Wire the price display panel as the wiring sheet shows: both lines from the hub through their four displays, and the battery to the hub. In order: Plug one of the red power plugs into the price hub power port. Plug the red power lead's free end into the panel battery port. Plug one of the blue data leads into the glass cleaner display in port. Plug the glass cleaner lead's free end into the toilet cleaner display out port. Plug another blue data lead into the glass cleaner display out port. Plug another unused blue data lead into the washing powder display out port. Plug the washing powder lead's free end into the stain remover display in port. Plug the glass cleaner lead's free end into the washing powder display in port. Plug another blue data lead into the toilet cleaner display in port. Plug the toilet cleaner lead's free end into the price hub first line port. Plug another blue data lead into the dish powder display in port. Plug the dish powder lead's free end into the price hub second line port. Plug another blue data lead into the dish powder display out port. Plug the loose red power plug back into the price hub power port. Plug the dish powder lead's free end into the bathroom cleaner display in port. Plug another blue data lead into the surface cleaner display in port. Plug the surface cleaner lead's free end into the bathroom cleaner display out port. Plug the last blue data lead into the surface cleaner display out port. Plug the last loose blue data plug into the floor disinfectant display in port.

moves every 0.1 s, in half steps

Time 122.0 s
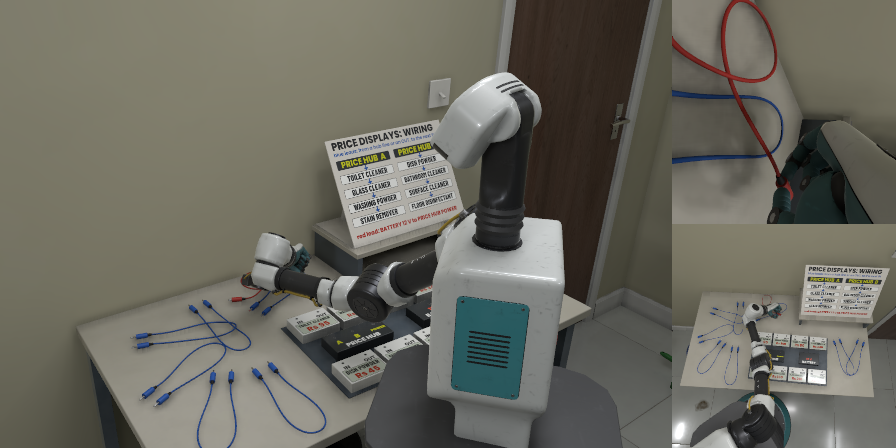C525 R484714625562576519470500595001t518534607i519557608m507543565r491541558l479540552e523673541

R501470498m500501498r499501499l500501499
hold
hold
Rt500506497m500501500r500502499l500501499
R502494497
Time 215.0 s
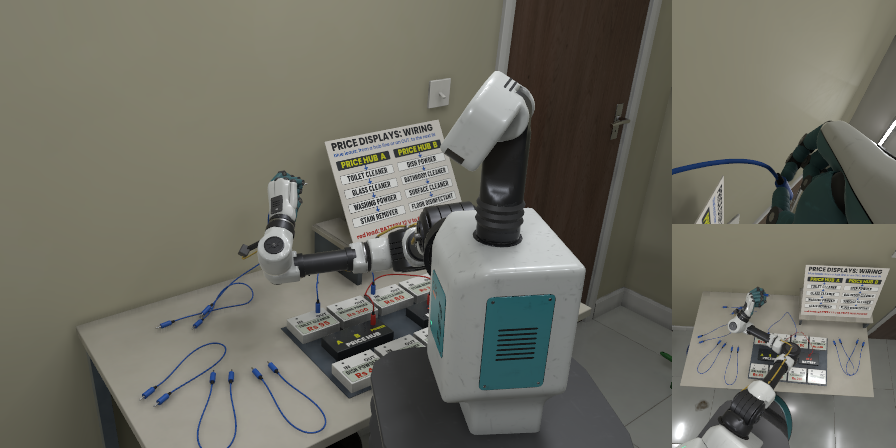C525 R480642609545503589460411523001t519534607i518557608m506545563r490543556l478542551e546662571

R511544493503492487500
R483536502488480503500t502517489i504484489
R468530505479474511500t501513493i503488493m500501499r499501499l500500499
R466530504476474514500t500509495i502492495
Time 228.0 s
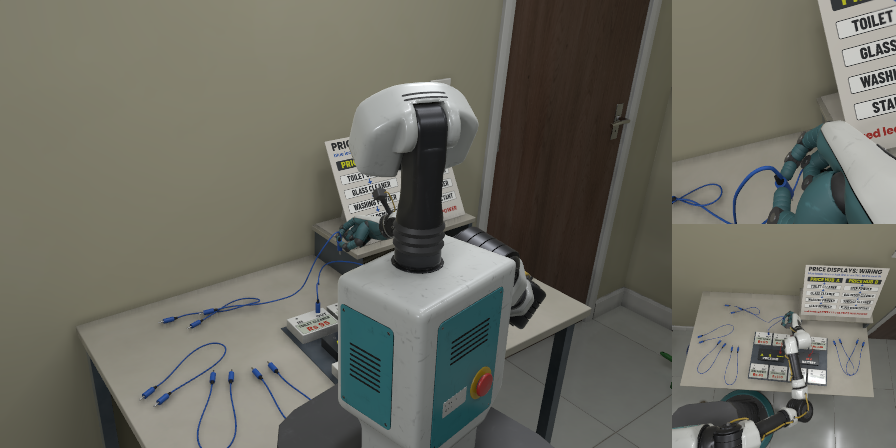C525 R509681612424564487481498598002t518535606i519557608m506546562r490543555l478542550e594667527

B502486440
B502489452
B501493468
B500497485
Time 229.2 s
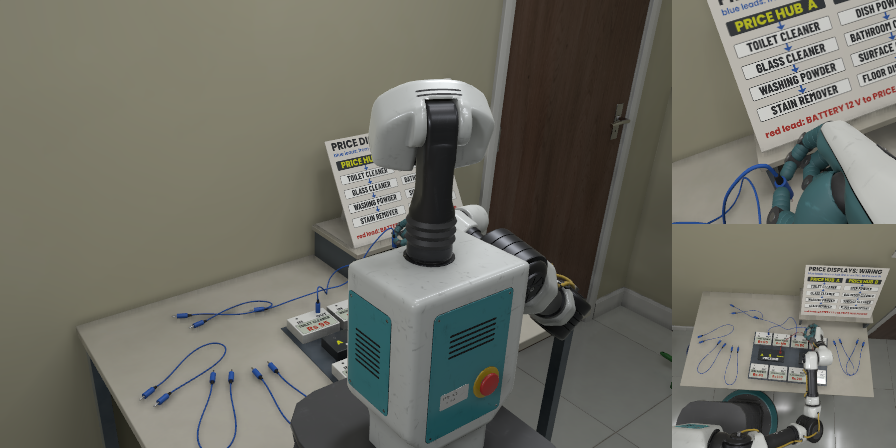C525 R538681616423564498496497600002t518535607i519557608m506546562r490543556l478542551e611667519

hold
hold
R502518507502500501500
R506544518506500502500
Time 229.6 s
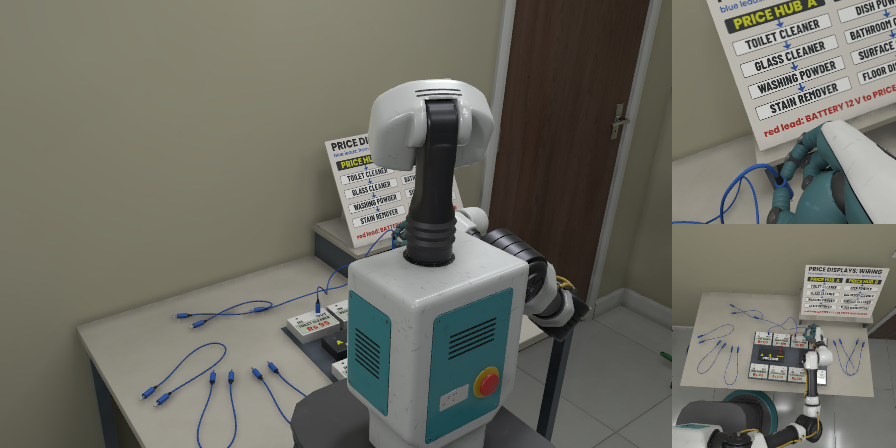C525 R539684617423563499496496600002t518535607i519557608m506546562r490543556l478542551e610668519

R507566523508500503500
R507574521509500502500t502510495i501491494m500499501
R505570517507500501500t502512494i502489493
R503554510506500499500t502514493i502487492
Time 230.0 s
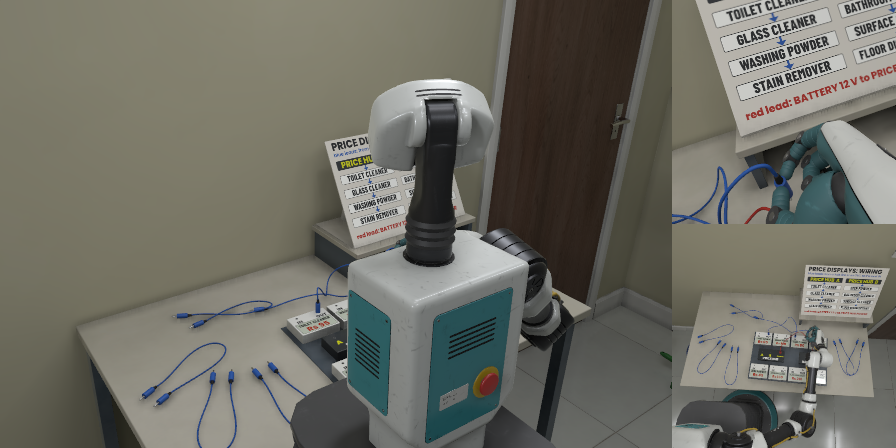C525 R540699622422562502495491599001t519535606i522557608m506545563r490543556l478542551e603673519

R500528503t502515492i501486491
Rt502516491i500484489
Rt502512493i501487492m500501499r500500499
R500496497t501509495i501491495l500500499
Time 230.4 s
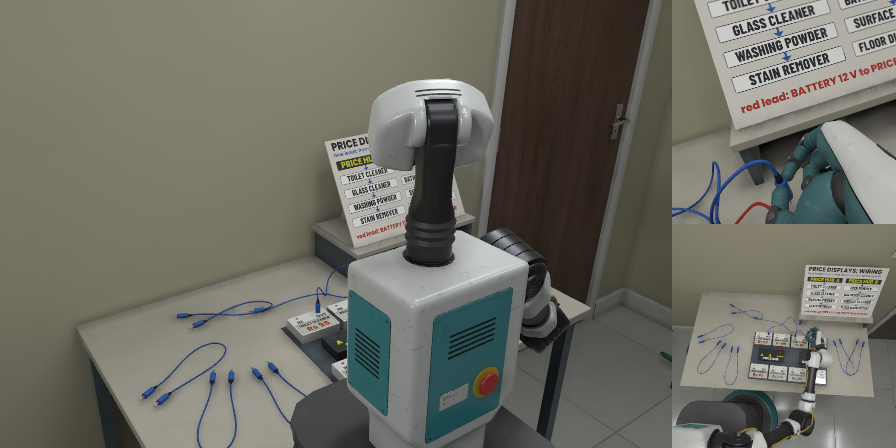C525 R540701622422562502495490599001t519535607i518557608m506545563r490543556l478542551e601675519

Ri502492495
Rl501500500
hold
hold
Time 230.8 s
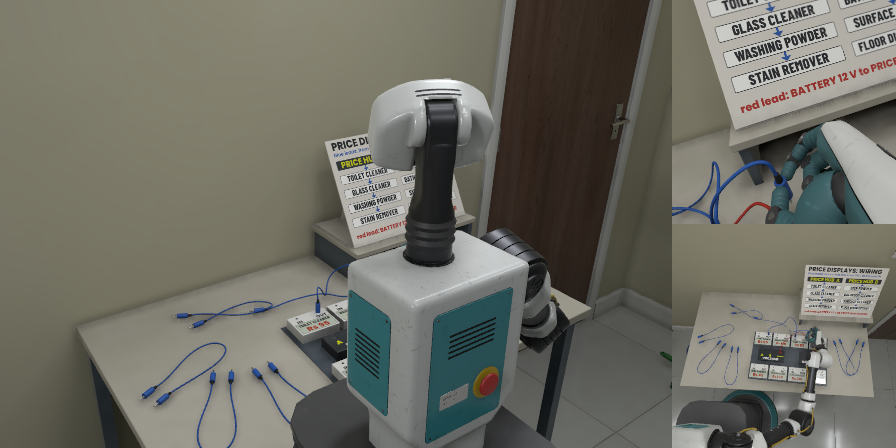C525 R540702622422562502495490599002t519535607i519557608m506546562r490543555l478542551e601675519

R494502488501500506500
R490510477500500510500t500508496i501493496
R492518478t500507496
R494522485501500506500
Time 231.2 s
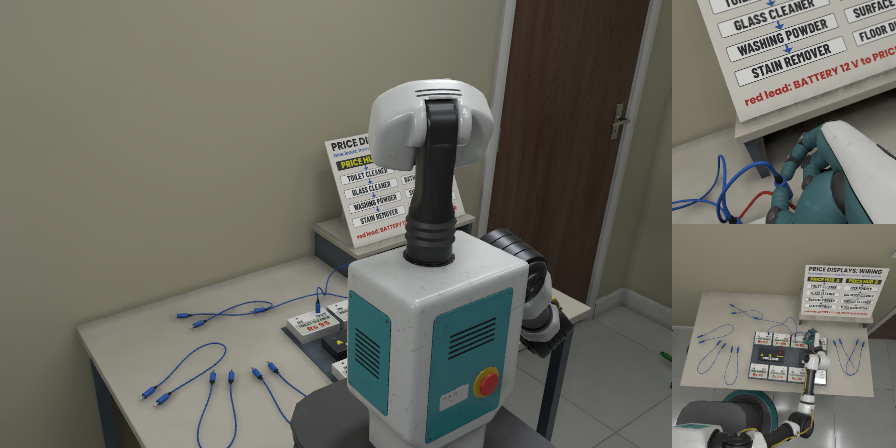C525 R539704619419559502496490599002t519535607i519557608m506546562r490543555l478542551e602676516

R496520492t500506496i500494496
R499516494t499506497i500494497
R500510497
R500508497
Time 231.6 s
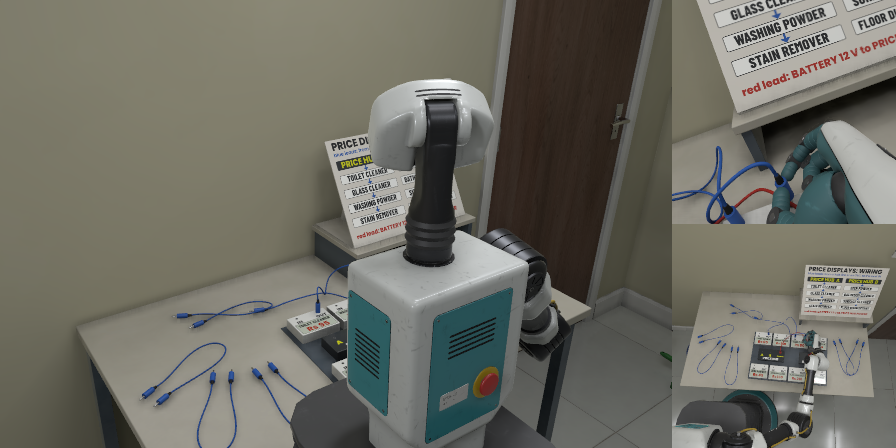C525 R539708619418558502496490599002t518534607i518557608m506546562r490543555l478542551e602677515

R498504496
R498504496
hold
R500502497t500507496i501493496m500499501
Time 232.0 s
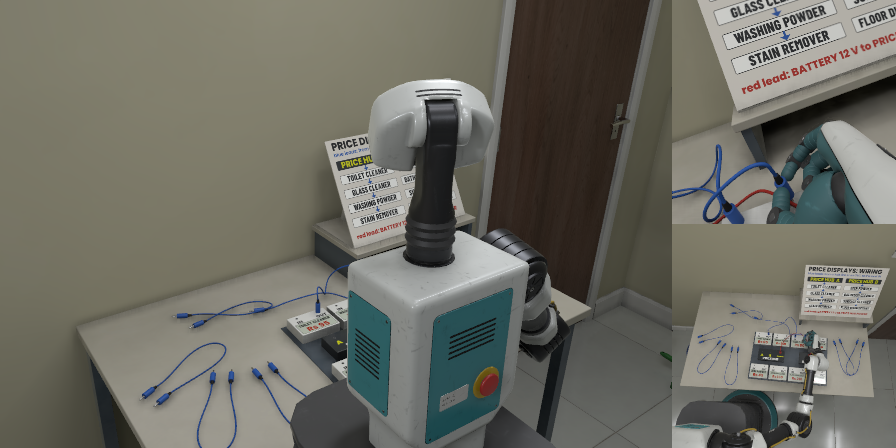C525 R539709619418557503496490599002t518534607i518557608m506546562r490543555l478542551e601677515

Rt500509496i501492496
Rt501510495i502491495
Rt500511494i502490494
Rt500512494i502489494
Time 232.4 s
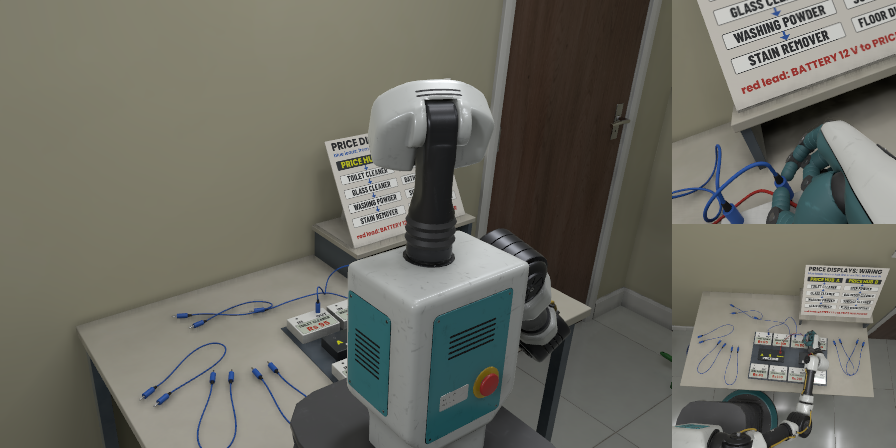C525 R539709619418557503496490599002t518534607i518557608m506545563r490543555l478542551e601677515

Rt502520488i504482488m500500501r500500501l500499501
Rt503526482i506477482
R500504497t503527481i506476481
R498506499m500500499
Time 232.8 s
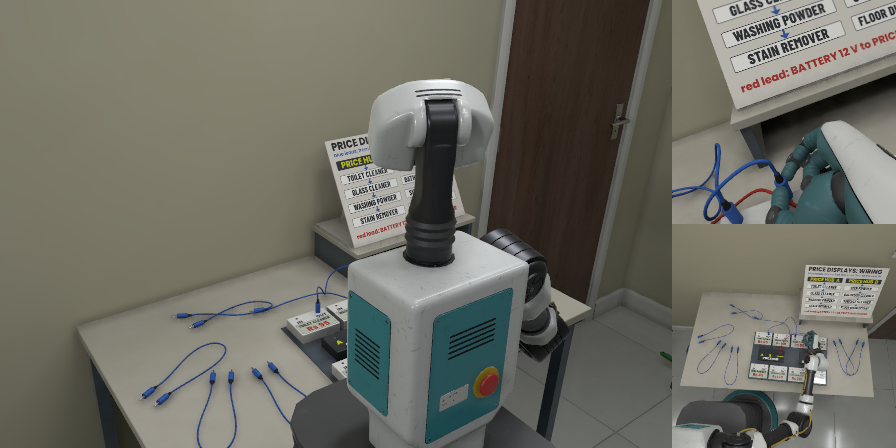C525 R539710619418558502496490599001t519535607i518557608m506545564r490543556l478541551e601677515

R498504499t502527480
Ri506476481l501501499
hold
hold
R500500497500502487500
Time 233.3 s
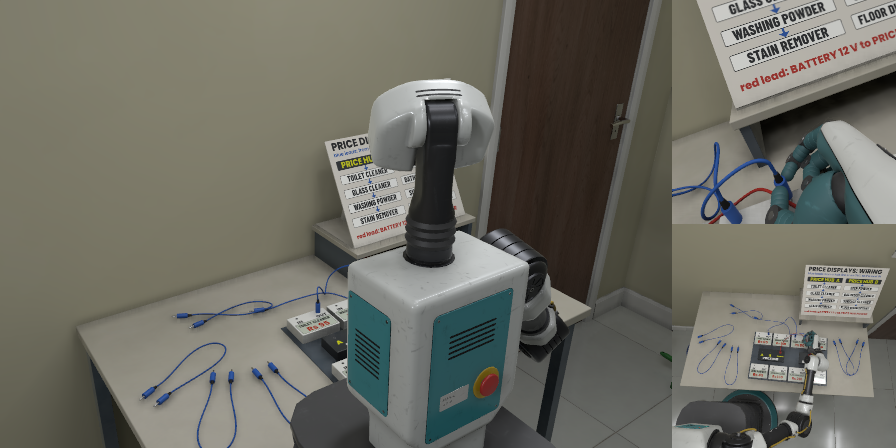C525 R539710619418558502496490599001t520535607i518557608m506545563r490543556l478542551e601678516

R500498497500502474500
R500498497501502470500
R501498498501504470500
R501502498
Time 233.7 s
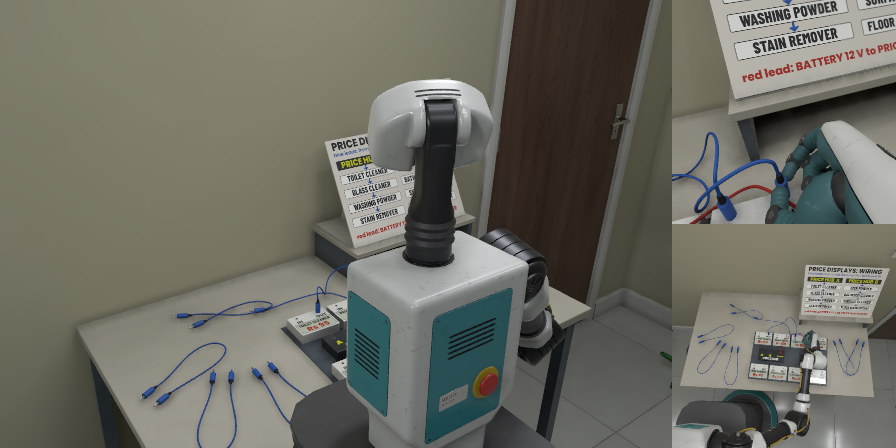C525 R539710619429570504496490599001t520535607i518557608m506545563r490543556l478542551e598679515

R502510497501502493500t502528479i506475481r500500499
R504516498500500497500
R504520498
R502526497
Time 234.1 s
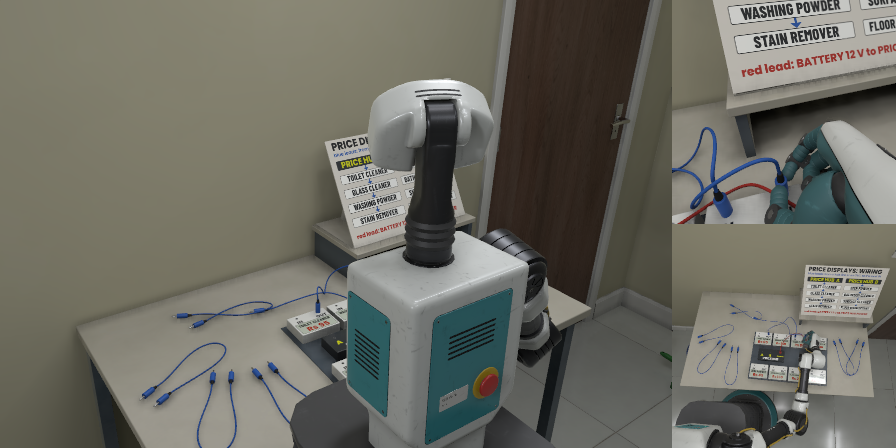C525 R540712619432573505496490599001t521535607i518557608m506545563r490543556l478542550e597680515

R502528497
R501526496
hold
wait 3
R500516497
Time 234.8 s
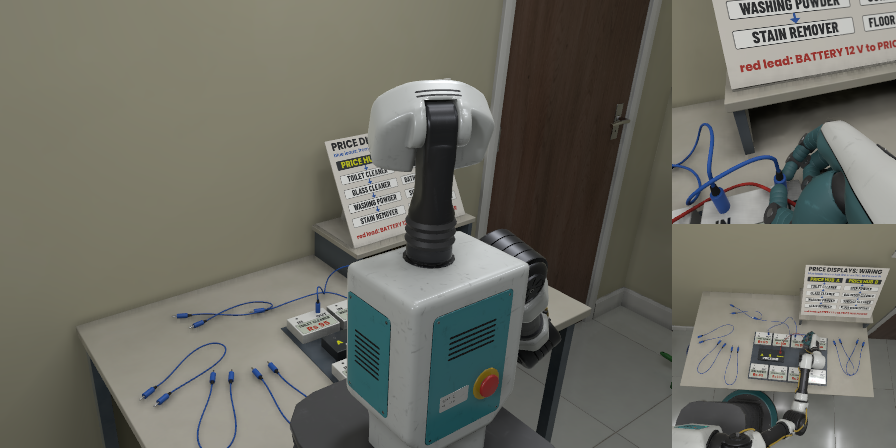C525 R540713619432573505496489599000t522536607i518558609m506545563r490543556l478542550e597680515

R500510497
R498502499
R498498499
R498494499
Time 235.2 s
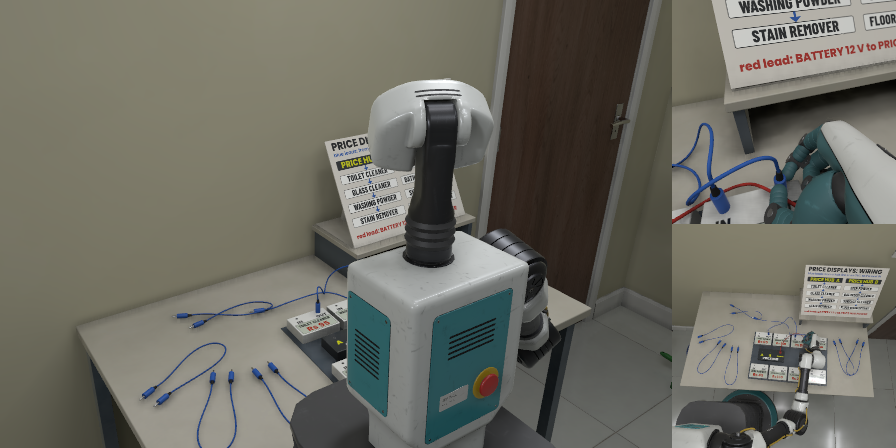C525 R540713619433574504496490599000t521536607i518558609m506545563r490543556l478542550e597680515

hold
Ri506474479
Rt500520486i505481485m500500503r500499502l500499501
Rt498507494i502494494m500498507r500498507l500499503
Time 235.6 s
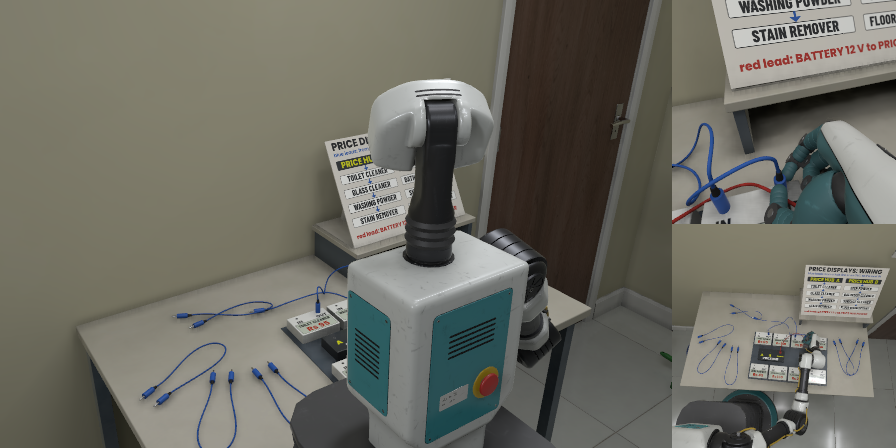C525 R540713619433574504496491599000t521536607i518557609m506545563r490543556l478542551e597680515

Rt497496500i500505498m500500508r500498506l501498508
Rt496493499i499507499m500500508r500499507l500498505
Rt496493500i498508500r500499505l500499502
Rt498496500i499504501r500500502l500500502
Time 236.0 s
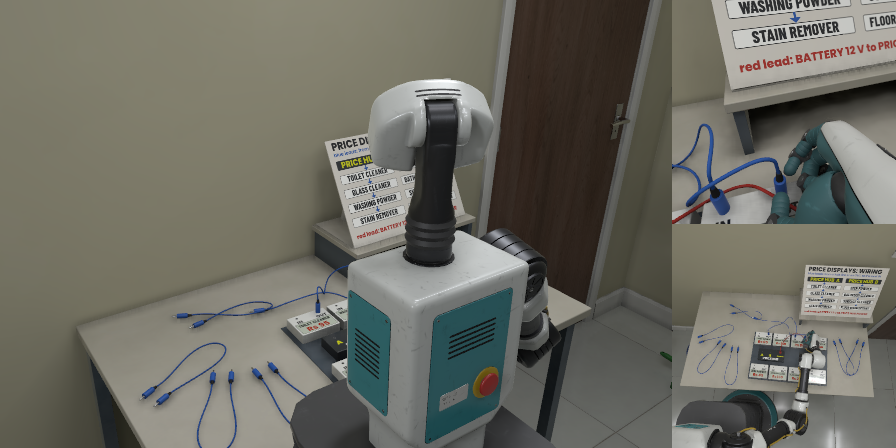C525 R540713619433574504496491599010t517529606i518565607m506544573r490540565l478540557e597680515

Rt500499500i500501500m500500501r500500501
R500494497t501501500i500499500
R505488497
R514478496l500499501
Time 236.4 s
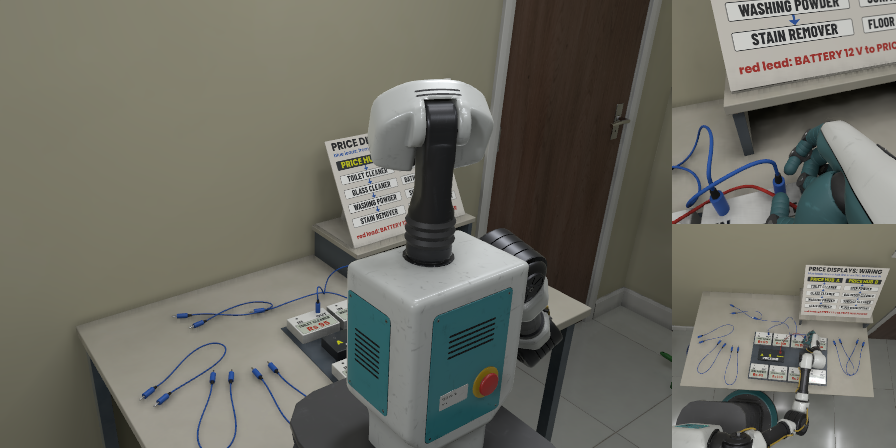C525 R541712619433574504496491599010t517530606i518565608m506544574r490540566l478540559e597680515

R524466496
R528460497
R519472495
R507486495
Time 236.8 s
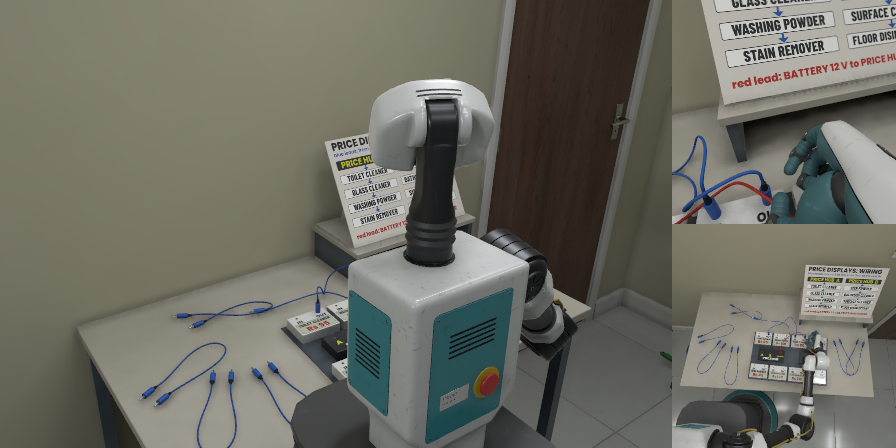C525 R545706618433574504496491599009t518530606i518565608m506544574r490540566l478539560e604676515

R500496497
hold
hold
R502478497
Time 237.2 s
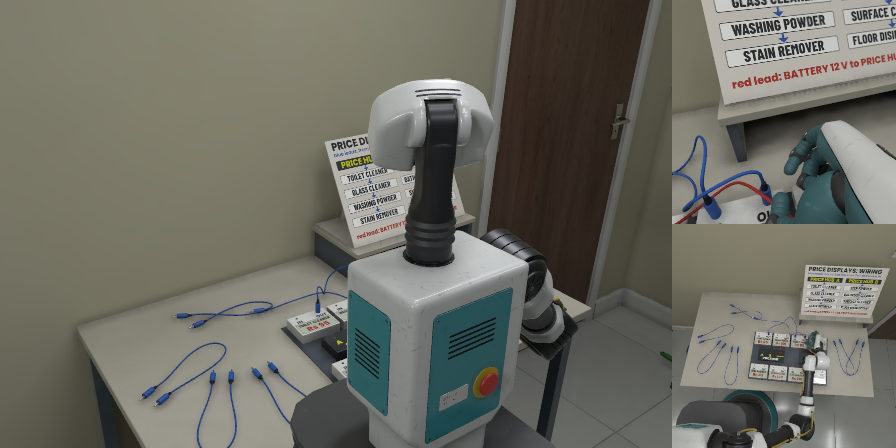C525 R545706618433574504496491599009t518530606i518565608m506544574r490540566l478539560e604676515

R507456495
R503432492
R499418489
R491414488
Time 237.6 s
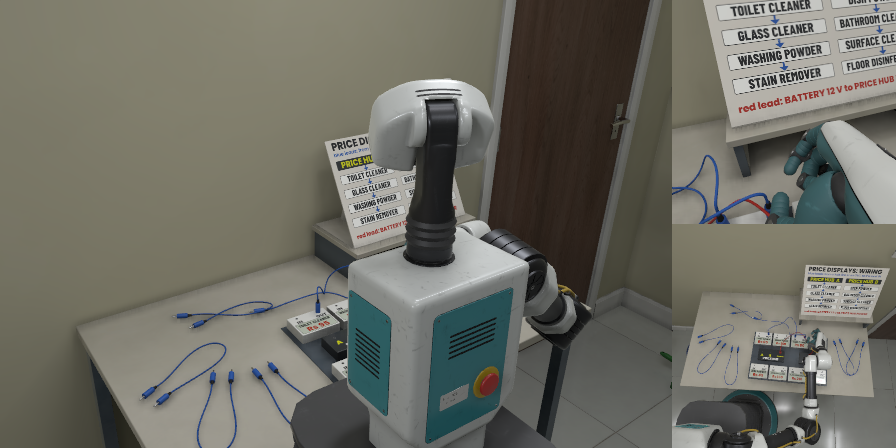C525 R546692617433574505496490599009t518530606i518565608m506544574r490540566l478539560e610670516

R486422489500498497500
R484436488
R489450489
R493470492500500500500
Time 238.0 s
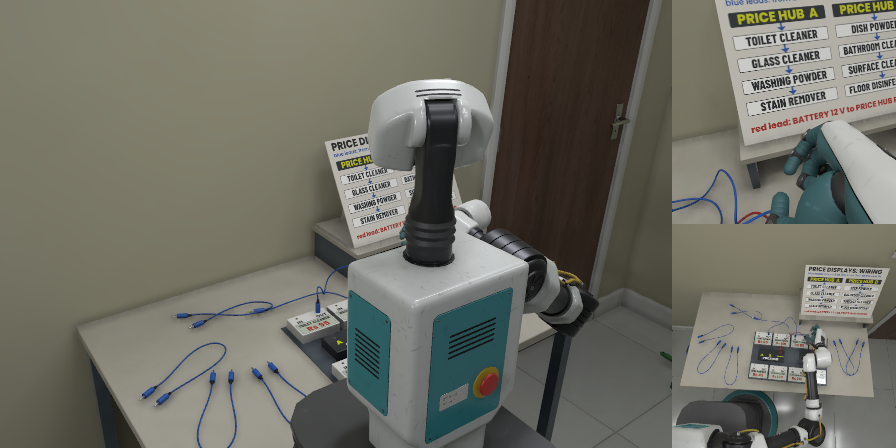C525 R544681615434575504495491599009t518530606i518565608m506544574r490540566l478539560e614665518

hold
hold
hold
B500500503
B500502513
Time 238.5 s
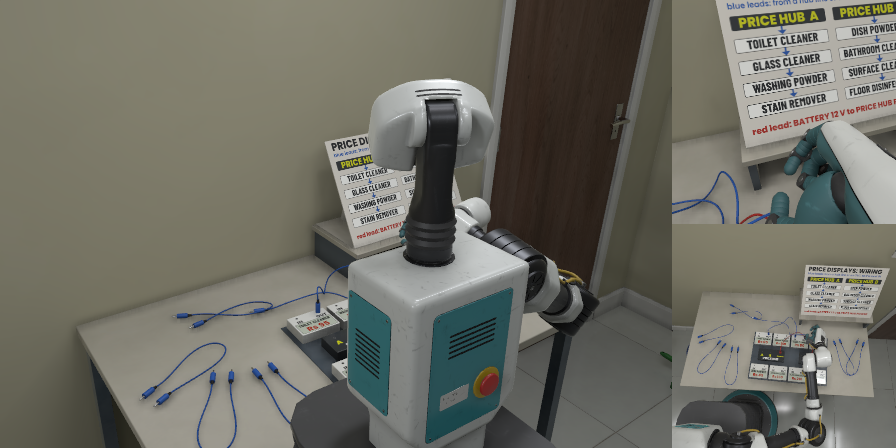C525 R543680615434575504495491599009t518530606i518565608m506544574r490540566l478539560e614664519

B499504528
B499506542
B499507554
B499509563
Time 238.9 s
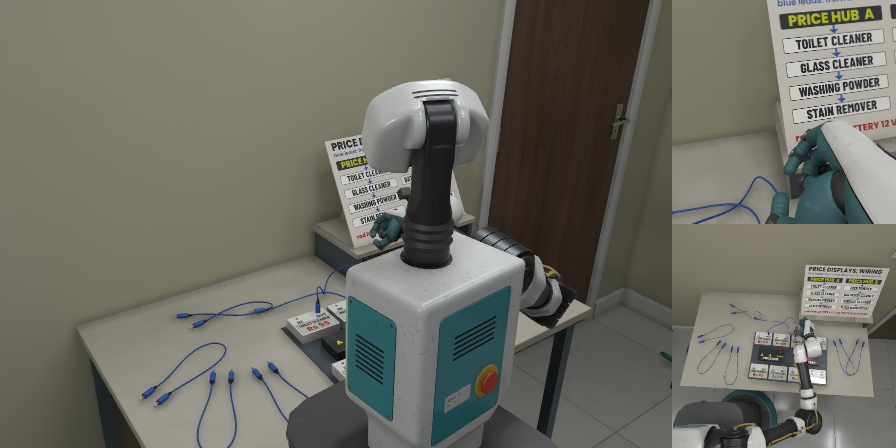C525 R525680614434575498486491599009t518530606i518565608m506544574r490540566l478539560e602665526

B498510570
B498510574
B498510574
B498510573
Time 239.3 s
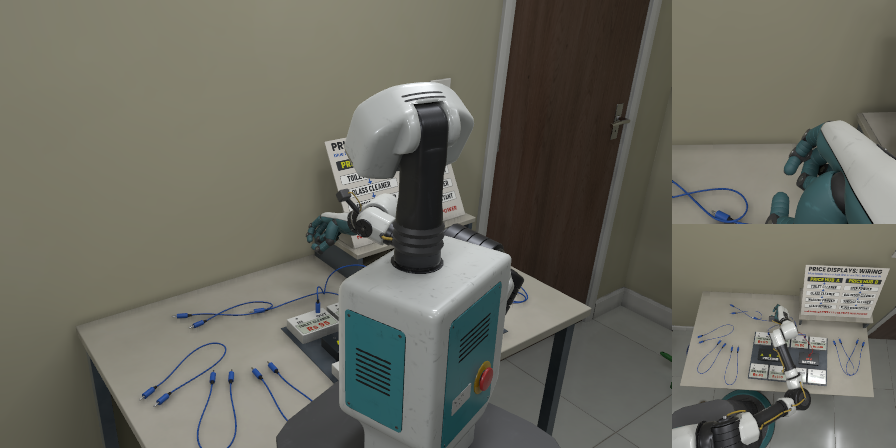C525 R481680605436575482463491593009t518530606i518565608m506544574r490540566l478539560e580665536

B498509566
B499508557
R502496497 B499506545
B499505533
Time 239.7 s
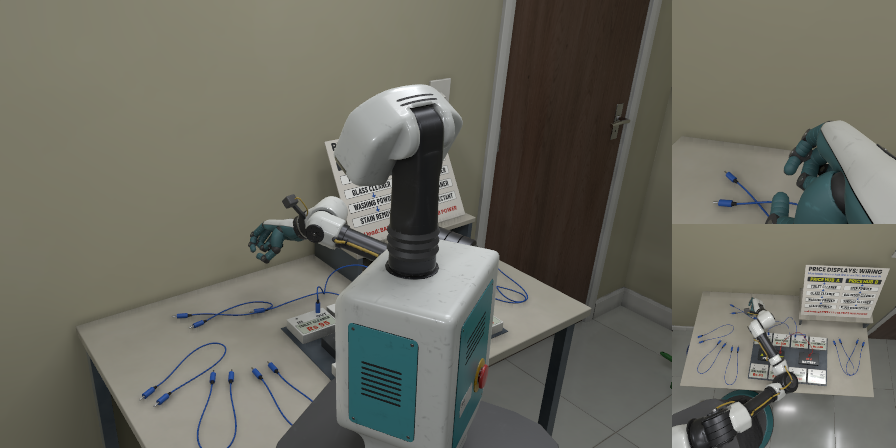C525 R451680591440575471448491585009t518530606i518565608m506544574r490540566l478539560e560664541

B500503518
hold
hold
hold
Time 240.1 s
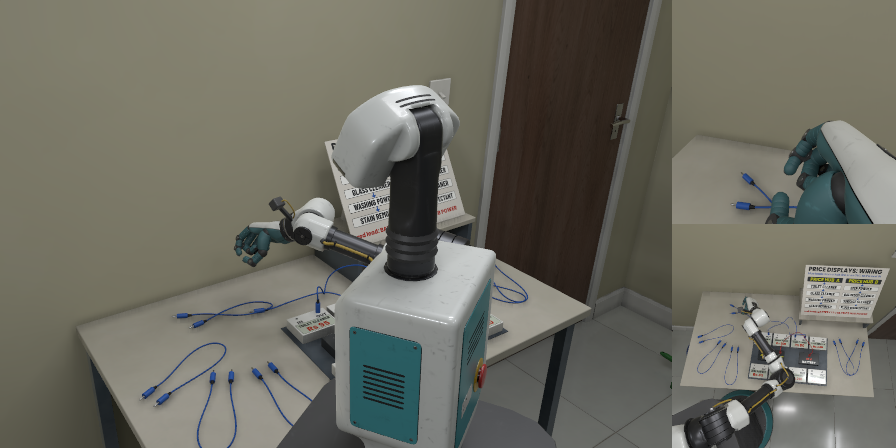C525 R446680588441575470445491583009t518530606i518565608m506544574r490540566l478539560e556664541

hold
hold
hold
hold
hold
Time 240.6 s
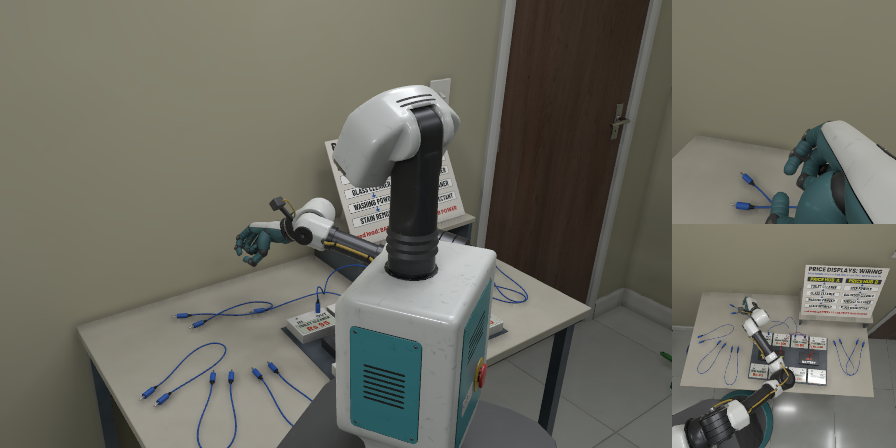C525 R446680588441575470445491583009t518530606i518565608m506544574r490540566l478539560e556664541

R496506518502508501500
R490516538502518501500
R480534551501528498500
R469546555499534494500
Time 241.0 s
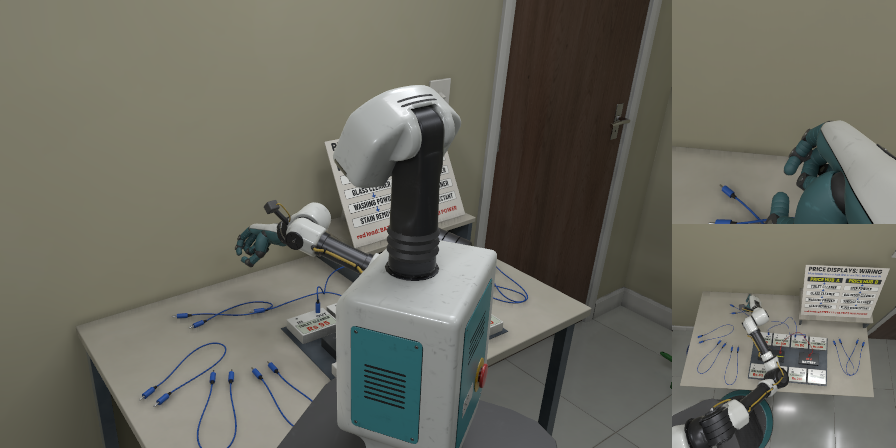C525 R444684595438575477455490589009t518530606i518565608m506544574r490540566l478539560e549670538

R453558540499536489500
R438564520498534486500
R424564493496530482500
R417556473496524482500
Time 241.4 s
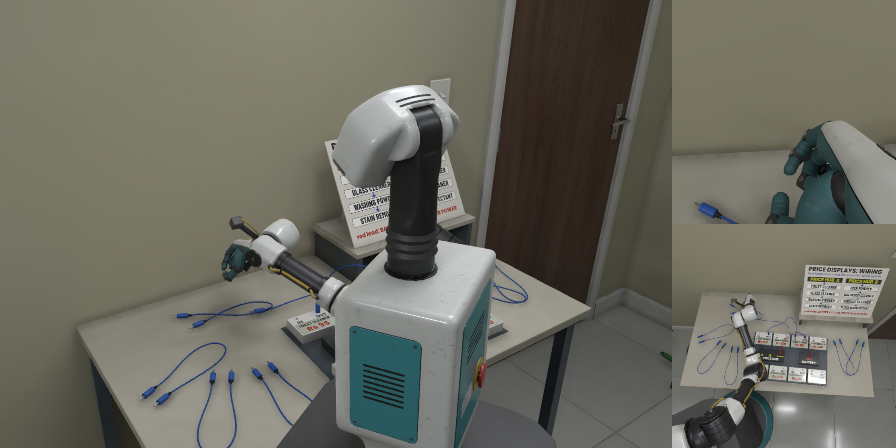C525 R430699601443581489478497597009t518530606i518565608m506544574r490540566l478539560e524679528

R419548461498518483500
R427542460498512486500
R445538467499506489500
R463534476501502493500
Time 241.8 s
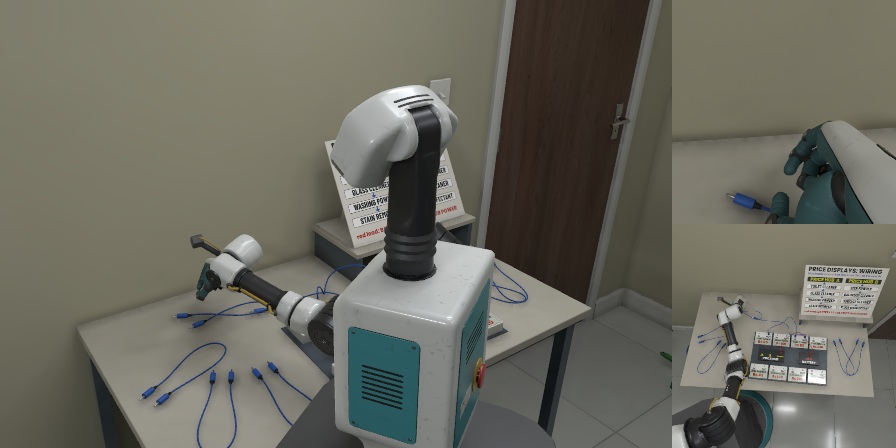C525 R417709594450586492484500599009t518530606i518565608m506544574r490540566l478539560e504678518

R483520486
R495506493
hold
hold
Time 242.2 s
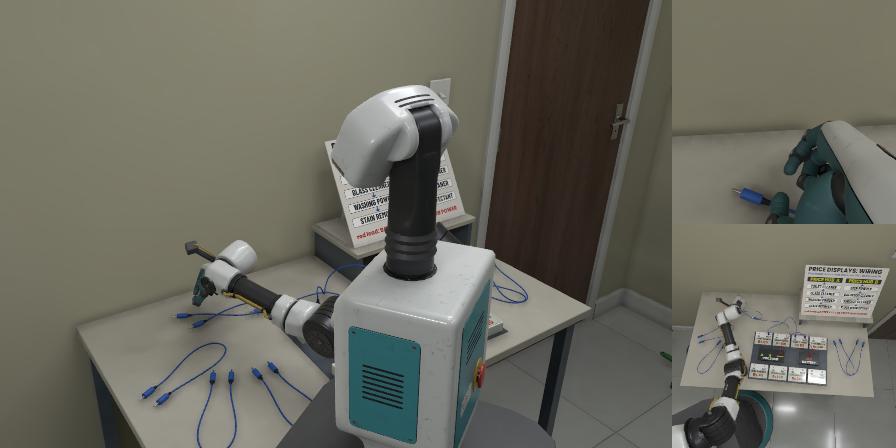C525 R415711593450586492485500599009t518530606i518565608m506544574r490540566l478539560e501678516

R489502494
R478512493500502500500
R472520491
R475526490500502500500
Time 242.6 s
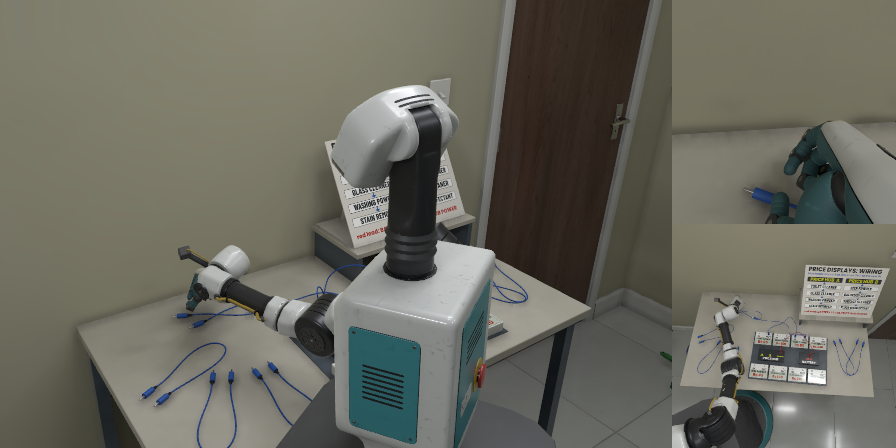C525 R411714592450586493485500599009t518530606i518565608m506544574r490540566l478539560e497676515

R482528491502502501500
R491528493
R497522498
R498516499
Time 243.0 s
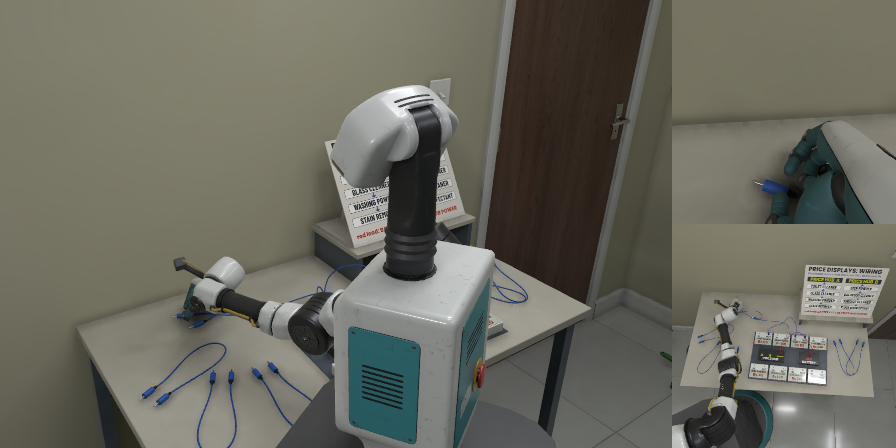C525 R408721592450586493486500599009t518530606i518565608m506544574r490540566l478539560e494674514

R500512497
R501512496
R502508497
R502506497
